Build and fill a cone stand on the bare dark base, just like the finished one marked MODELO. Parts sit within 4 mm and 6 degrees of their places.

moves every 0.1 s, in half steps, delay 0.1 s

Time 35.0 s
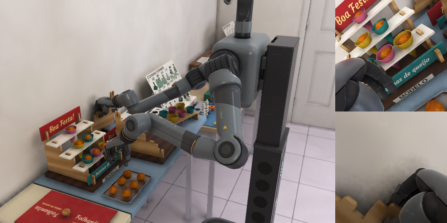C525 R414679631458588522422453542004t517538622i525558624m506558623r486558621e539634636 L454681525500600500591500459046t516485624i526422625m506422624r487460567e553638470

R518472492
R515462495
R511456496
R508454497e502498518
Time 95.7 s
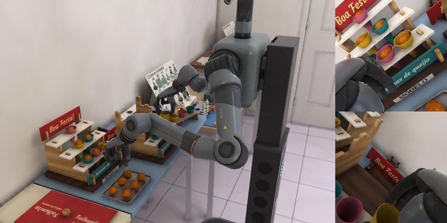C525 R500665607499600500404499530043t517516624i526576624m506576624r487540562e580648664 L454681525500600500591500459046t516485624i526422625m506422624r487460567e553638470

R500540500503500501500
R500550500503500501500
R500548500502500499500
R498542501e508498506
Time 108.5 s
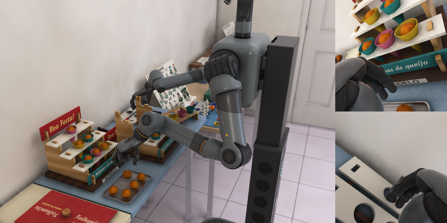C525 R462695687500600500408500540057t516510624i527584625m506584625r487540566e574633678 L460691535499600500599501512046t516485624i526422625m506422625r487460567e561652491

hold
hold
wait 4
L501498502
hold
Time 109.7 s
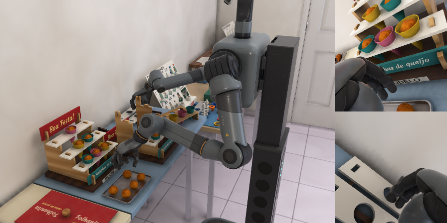C525 R462695687500600500408500540057t516510624i527584625m506584625r487540566e574633678 L460693534500600500599500512046t516485624i526422625m506422625r487460567e561652491

L497536499
L499540498t501497500i500503500m500503500
L502532499t501496500i500502500m500502500
L502522499t501493499i500503499m500503499r500500497
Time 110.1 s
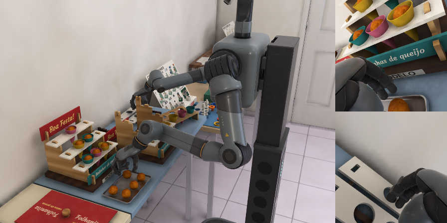C525 R462695687500600500408500540057t516510624i527584625m506584625r487540566e574633678 L460701534500600500599500512042t517482624i526424625m506424625r487460567e562653492

L500512500t500499500i500501500m500501500r500499500
Lr500500501
hold
Lt500498500i500502500m500502500
Lt500492500i499508500m500508500
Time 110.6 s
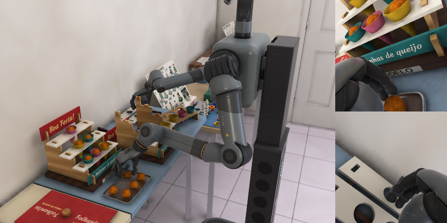C525 R462695687500600500408500540057t516510624i527584625m506584625r487540566e574633678 L460702534500600500599500512040t517481624i526425625m506425624r487460567e562653493

Lt500492500i499509500m500509500
Lt500496499i500502499m500502499r500500499
Lt500495498i500500499r500500497
Lt501492498i500502499m500502499
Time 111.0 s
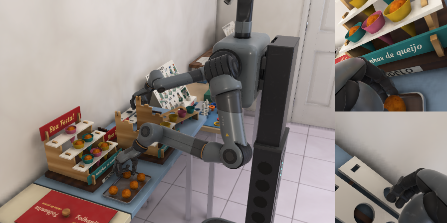C525 R462695687500600500408500540057t516510624i527584625m506584625r487540566e574633678 L460702534500600500599500512031t517477624i526430624m506430624r487460566e562653493

Li500504500r500500497
Lm500504500r500500497
Lr500500497
L500498500r500500497
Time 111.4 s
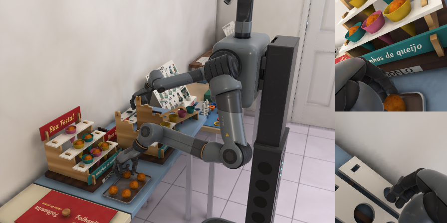C525 R462695687500600500408500540057t516510624i527584625m506584625r487540566e574633678 L460702534500600500599500512030t517476623i526429625m506430625r487460562e562653493

L500484500
L503466503
L516452516t500494499r500499499e501498496
L530444532
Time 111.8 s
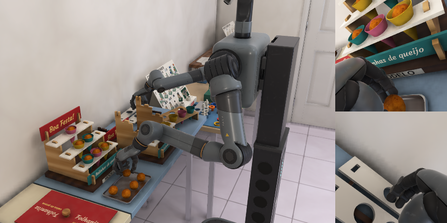C525 R462695687500600500408500540057t516510624i527584625m506584625r487540566e574633678 L460698535500600500599500512030t517476623i526429625m506430625r487460560e562652492

L542436549
L549430563
L552434571501500497500
L554440577
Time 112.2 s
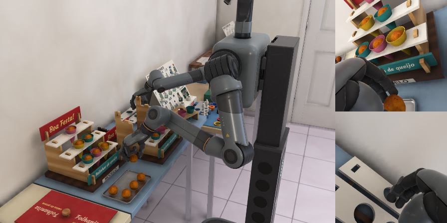C525 R462695687500600500408500540057t516510624i527584625m506584625r487540566e574633678 L470684546500600500599500512030t517476623i526430625m506430625r487459559e564654497

L553448581e486516539
L553454585
L552462590
L552468594
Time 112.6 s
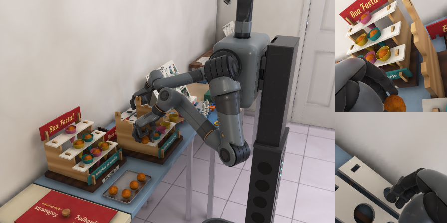C525 R462695687500600500408500540057t516510624i527584625m506584625r487540566e574633678 L481673564501600501599499512030t517476623i526430625m506430625r487459559e561658507

L548478596
L543488593
L534496581e483506555
L525502567
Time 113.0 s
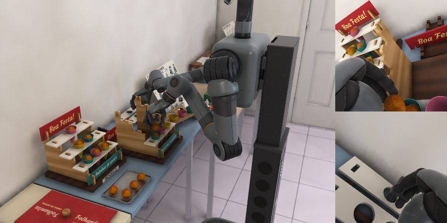C525 R462695687500600500408500540057t516510624i527584625m506584625r487540566e574633678 L491669585501600501599499512030t517476623i526430625m506430625r487459559e557660521

L516506547
L510506530
L505504515500502500500
hold
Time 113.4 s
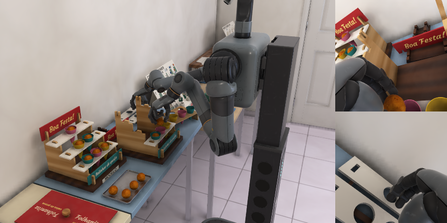C525 R462695687500600500408500540057t516510624i527584625m506584625r487540566e574633678 L494670594501600500599499512030t517476623i526430625m506430625r487459559e556660526

hold
hold
hold
hold
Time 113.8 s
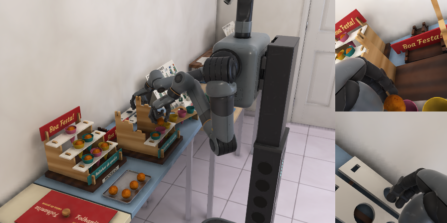C525 R462695687500600500408500540057t516510624i527584625m506584625r487540566e574633678 L494670594501600500599499511030t517476623i526430625m506430625r487459559e556660526

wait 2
L502512499499500503500
L502522499499498504500
L502530499500498506500
L502532499
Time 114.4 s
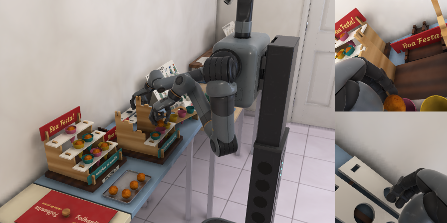C525 R462695687500600500408500540057t516510624i527584625m506584625r487540566e574633678 L494674594498600500599502512030t517476623i526430625m506430625r487459559e557660523

L500526500
L500516500t501495500r500499500
L500508500t500498500i500501500m500501500r500499500
Lt500501500i500499500m500499500r500501500
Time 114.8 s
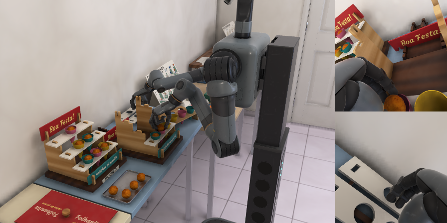C525 R462695687500600500408500540057t516510624i527584625m506584625r487540566e574633678 L494678594498600500599502512030t517477624i526430625m506430625r487458559e558660521

Li500498500m500498500r500501500
hold
hold
Lm500499500
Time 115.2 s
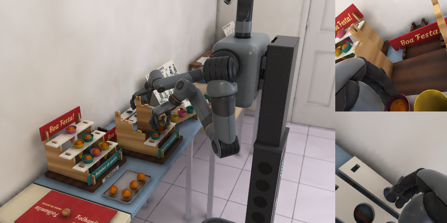C525 R462695687500600500408500540057t516510624i527584625m506584625r487540566e574633678 L494678594498600500599502512033t517477623i526428625m506428625r487459559e558660521

L500498500
L500484500
L499468498t500503500i500498500m500498500r500500502
L490454491t500507500i501494500m500494500r500501505
L478446478r500501506
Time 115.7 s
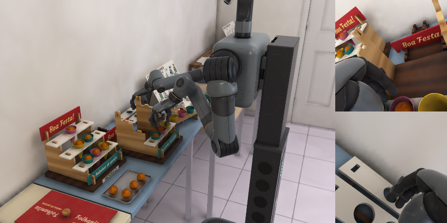C525 R462695687500600500408500540057t516510624i527584625m506584625r487540566e574633678 L493672593498600500599502512038t517480623i526425625m506425625r487460561e557660523

L460454457500502500500r500500505e477504493
L444472437500504500500t500502500
L437492422500506500500
L438506413499508498500r500500501e489494436
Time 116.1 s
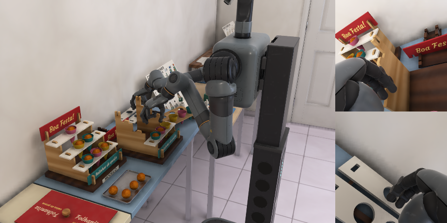C525 R462695687500600500408500540057t516510624i527584625m506584625r487540566e574633678 L483666581498600500600502510046t517484623i526422625m506422625r487460566e554661519

L446518411499508498500e495490424
L452526411500506500500e510486425
L459532411500506500500
L464536409500506500500
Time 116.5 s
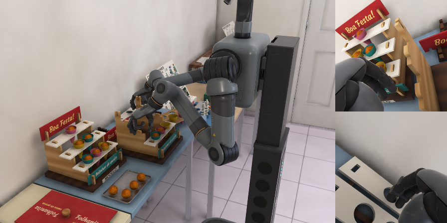C525 R462695687500600500408500540057t516510624i527584625m506584625r487540566e574633678 L472671561499600500600501504046t517484623i526422625m506422625r487460567e555658503

L473538408500506500500
L478542406500508500500
L485544406500508500500
L489546407500506500500
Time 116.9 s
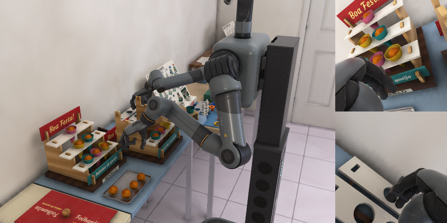C525 R462695687500600500408500540057t516510624i527584625m506584625r487540566e574633678 L467680541500600500600500498046t517484623i526422625m506422625r487460567e563651491

L497546410500504500500e541460452
L503544416500504500500
L509538427
L511532441
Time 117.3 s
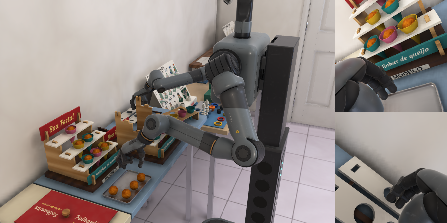C525 R462695687500600500408500540057t516510624i527584625m506584625r487540566e574633678 L467689523500600500600500495046t517484623i526422625m506422625r487460567e572643482

L509522459
L508514474
L504508488
hold
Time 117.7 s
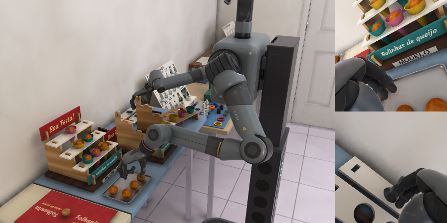C525 R462695687500600500408500540057t516510624i527584625m506584625r487540566e574633678 L469692516500600500600500495046t517484623i526422625m506422625r487460567e576640480

hold
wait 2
L499512498500502500500
L497524497
L497534499
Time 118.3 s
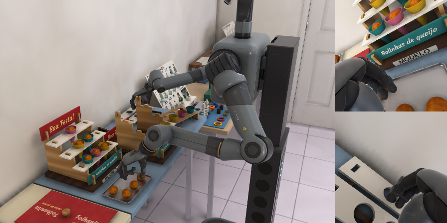C525 R462695687500600500408500540057t516510624i527584625m506584625r487540566e574633678 L469694516500600500600500494046t517484623i526422625m506422625r487460567e575641480

L500538500t500497500i500503500m500503500
L500534500t500496500i500502500r500500499
L500522500t500498500i500502500r500500501
L500510500t500497500i500502500m500502500r500500499
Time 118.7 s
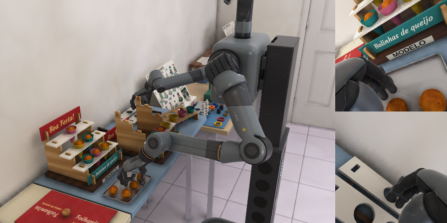C525 R462695687500600500408500540057t516510624i527584625m506584625r487540566e574633678 L469701516500600500600500494041t517482623i526424625m506424625r487460566e575642482

Lt500500501i500501500m500501500r500500501
Lt500501500
Lt500498500i500503500m500503500
Lt500492500i499509500m500509500
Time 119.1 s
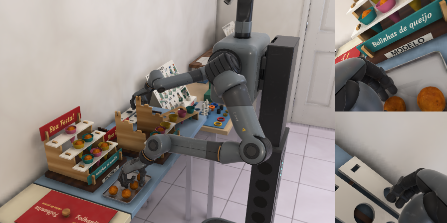C525 R462695687500600500408500540057t516510624i527584625m506584625r487540566e574633678 L469702516500600500600500494039t517481624i526426625m506426625r487460567e575642482

Lt500497500i500504500m500503500r500500499
Lt500494499i500503499m500503499r500500498
Lt501493499i500502499m500502499r500500497
Li500503499m500503499r500500497
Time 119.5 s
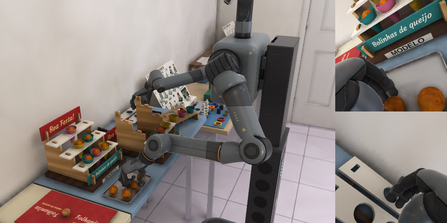C525 R462695687500600500408500540057t516510624i527584625m506584625r487540566e574633678 L469702516500600500600500494029t517476624i526430624m506431624r487460565e575642482

Lr500500497
Lt500495499i500504500r500500497
Lr500500497
L500498500r500500497
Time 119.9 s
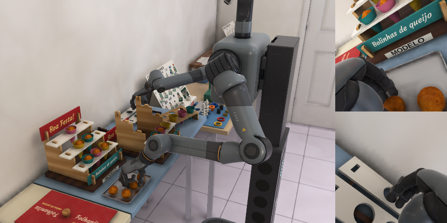C525 R462695687500600500408500540057t516510624i527584625m506584625r487540566e574633678 L469702516500600500600500494028t517475624i526430625m506431624r487460561e575642482

L500486500
L499470504
L495462523r500499499
L490458546498502501500
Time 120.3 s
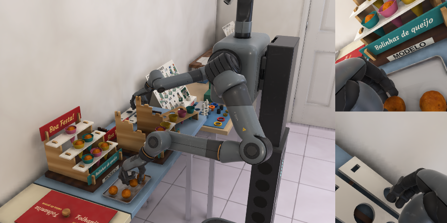C525 R462695687500600500408500540057t516510624i527584625m506584625r487540566e574633678 L468697518500600500600500494028t517476624i526431625m506431624r487459559e575642482

L489452567500504500500
L492444581499506498500
L496442586499508498500
L498442587500506500500e448528520
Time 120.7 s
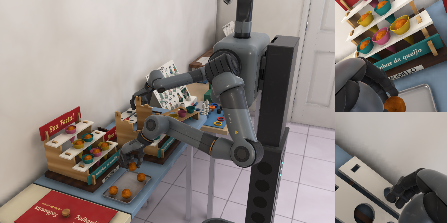C525 R462695687500600500408500540057t516510624i527584625m506584625r487540566e574633678 L466686534500600500600500490028t517476624i526431625m506431624r487459559e567648486

L503442590500506500500
L507444588500506500500
L514448588500506500500
L518450589500508500500
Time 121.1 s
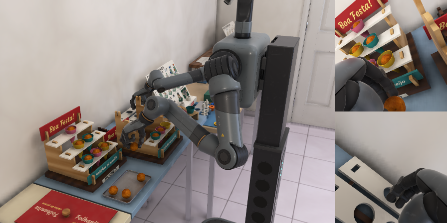C525 R462695687500600500408500540057t516510624i527584625m506584625r487540566e574633678 L468674554500600500599500486028t517476624i526431625m506431624r487459559e555654493

L522450590
L527454590501506497500
L533460588499508498500
L539464588500508500500
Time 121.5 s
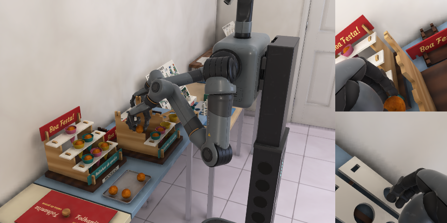C525 R462695687500600500408500540057t516510624i527584625m506584625r487540566e574633678 L474664573501600500598499481028t517476624i526431625m506431624r487459559e544659506

L545468588502506499500
L551474588502506499500e472506560
L558484584500504500500
L563496580
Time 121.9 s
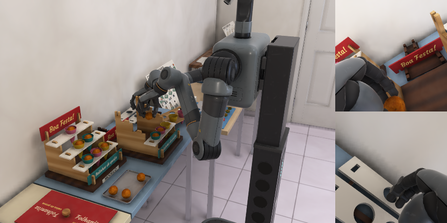C525 R462695687500600500408500540057t516510624i527584625m506584625r487540566e574633678 L484659592500600500597500477028t517476624i526431625m506431624r487459559e539660519

L565510571
L563524561
L550538542
L534546526
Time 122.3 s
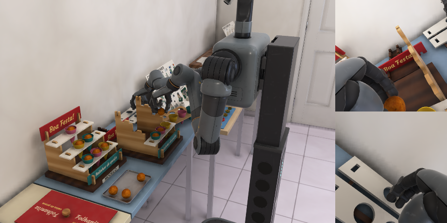C525 R462695687500600500408500540057t516510624i527584625m506584625r487540566e574633678 L497663605500600500597500477028t517476624i526431625m506431624r487459559e542661526

L519540512
L508530504
L502516499
hold
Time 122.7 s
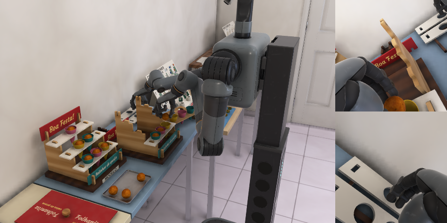C525 R462695687500600500408500540057t516510624i527584625m506584625r487540566e574633678 L500670607501600500597499477028t517476624i526431625m506431624r487459559e544661523

L500500500
hold
L500502500e492500496
L500510500501500502500
L500520500501502504500
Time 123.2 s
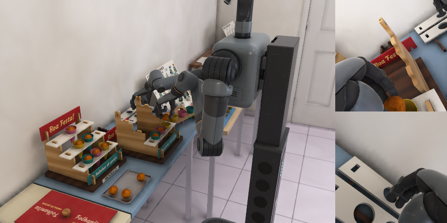C525 R462695687500600500408500540057t516510624i527584625m506584625r487540566e574633678 L500671607500600500597500477028t517476624i526431625m506431624r487459559e543661522

L500528500502502506500
L500530500
L500524500
L498516501t501496499i500502499
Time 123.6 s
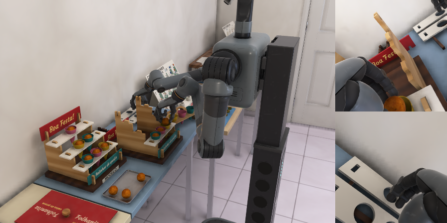C525 R462695687500600500408500540057t516510624i527584625m506584625r487540566e574633678 L500677607498600501597502476028t517476624i526431625m506431624r487459559e544661519

L498508501t500499500i500501500m500501500
Lt500501500i500499500m500499500
Lt500501500i500499500m500498500
Lt500502500i500498500m500498500
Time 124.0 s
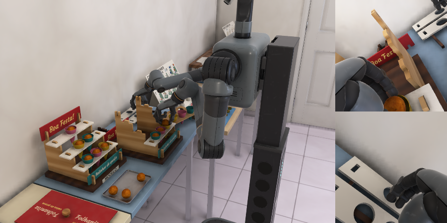C525 R462695687500600500408500540057t516510624i527584625m506584625r487540566e574633678 L499678608498600501597502476031t516477624i526429625m506430624r487459559e544661519

Lm500498500
Lm500499500
hold
hold
R500516500499502498500 L502486499
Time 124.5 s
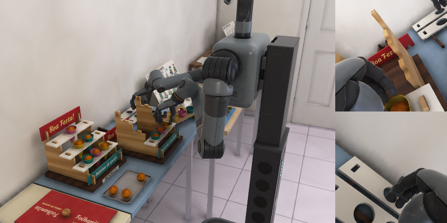C525 R462695687500600500408500540057t516510624i527584625m506584625r487540566e574633678 L499678607498600501597502476033t516478624i526428625m506429624r487459559e544661519

R501530502 L499468498t500503500i500497500m500498500
R501534502 L495450491t500507500i501493500m500493500r500501503
R502528499 L490442478500502500500t500506500m500494500r500501505
R505520496 L483446451500504500500i500497500r500501506
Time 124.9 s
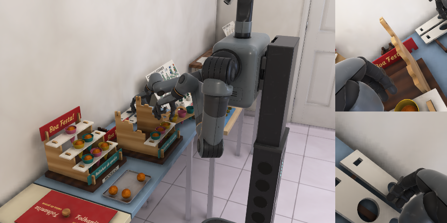C525 R462701687501600500409501541057t516510624i527584625m506584625r487540566e573635676 L498668605498600501597503476044t516484624i526422625m506423625r487460562e543661520

R509512495 L472460425499506498500e493494449
R511506494 L466480408499506498500r500500503e501490423
R507504496t500502500i500497500m500497500 L464498402499506498500
Rt500504500i499495500m500495500 L466514402499506498500
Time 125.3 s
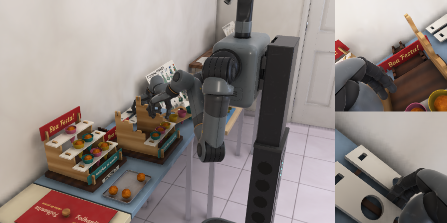C525 R464703686501600500409501541057t517510624i527584625m506583625r487540566e574636676 L492663587499600501596502471046t516485624i526422625m506422625r487460566e544659506

Ri499495500m500495500 L470524407500506500500e564474421
Rt500501500i500499500m500499500 L472530412500506500500e636484489
Rt501505500i500499500m500499500r500500499 L472534412500506500500e680488567
Rt501508499i500498500m500498499r500500497 L471540410e655480586
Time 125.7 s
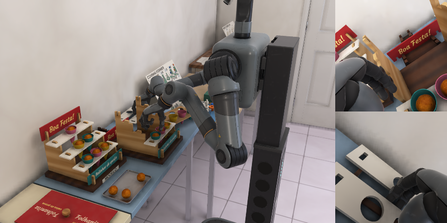C525 R464703686501600500409501541054t517511624i527581625m506581625r487540566e574636676 L485669567500600502594501467046t516485624i526422625m506422625r487460567e569655502

Ri500497500 L471546409498504501500e587476538
Rt500508499i500495500m500496499r500500497 L473552408498504501500e526474453
Rm500495500r500500497 L473554410498504501500e499472411
L474554414500504500500
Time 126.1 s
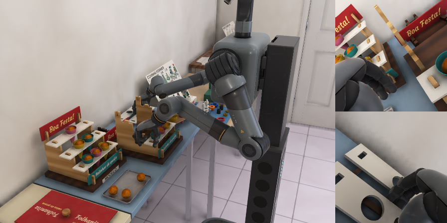C525 R464703686501600500409501541052t517512624i527581625m506581624r487540562e574636676 L480680547500600500593500464046t516485624i526422625m506422625r487460567e579649498

Rr500500497 L478550423500506500500e498472439
L485544438e497474448
Rm500496499r500501497 L487536450500502500500e496480465
L489528462500502500500
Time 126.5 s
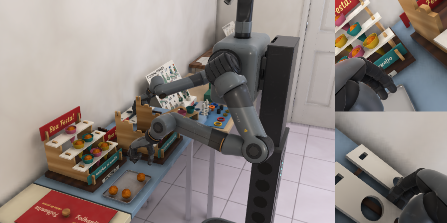C525 R464703686501600500409501541052t516512623i527581625m506581625r487541559e574636676 L476689533500600501592500461046t516485624i526422625m506422625r487460567e579644487

L493520475
Rr500501499 L498510488
hold
hold
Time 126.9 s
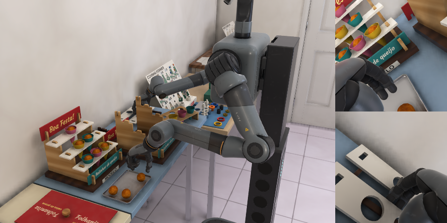C525 R464703686501600500409501541052t516512623i527581625m506581625r487542557e574636676 L475692529500600500592500460046t516485624i526422625m506422625r487460567e579643486

hold
R500486500
R500468500
R504448501
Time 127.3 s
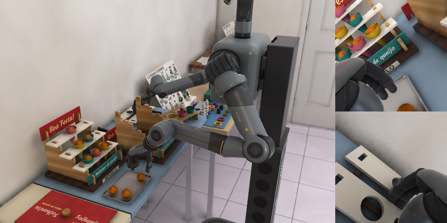C525 R464700686501600500409501541052t516512623i527581625m506581625r487542557e575635677 L475692529500600500592500460046t516485624i526422625m506422625r487460567e579643486

R510432499
R521418495e528472531
R534408488e538468536
R547410482e545470533
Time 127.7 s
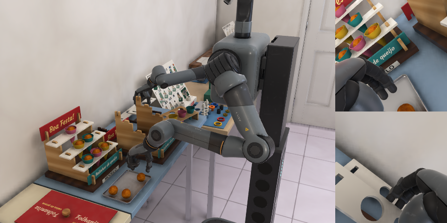C525 R468684685500600500409500541052t516512623i527581625m506581625r487542557e581630683 L475692529500600500592500460046t516485624i526422625m506422625r487460567e579643486

R557416474e550472527
R563424461
R565432448
R561442437
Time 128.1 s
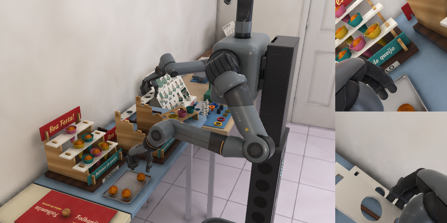C525 R481667677500600500409500541052t516512623i527581625m506581625r487542557e592625688 L475692529500600500592500460046t516485624i526422625m506422625r487460567e579643486

R557452427
R549462415
R540470408501500497500
R529478401e478516491
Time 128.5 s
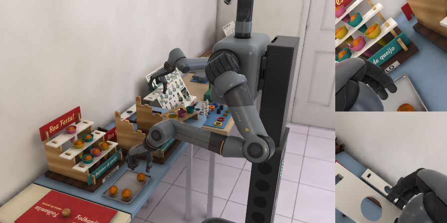C525 R492658660500600501409500541052t516512623i527581625m506581625r487542557e596625687 L475692529500600500592500460046t516485624i526422625m506422625r487460567e579643486

R521484395
R512492392
R501498394
R493504394
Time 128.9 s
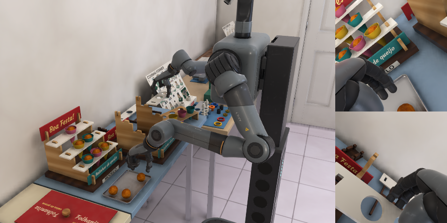C525 R495656637501600501409500541052t516512623i527581625m506581625r487542557e586632682 L475692529500600500592500460046t516485624i526422625m506422625r487460567e579643486

R487508395
R479514397e421526449
R474520401499498498500e422520446
R468528407e432518443
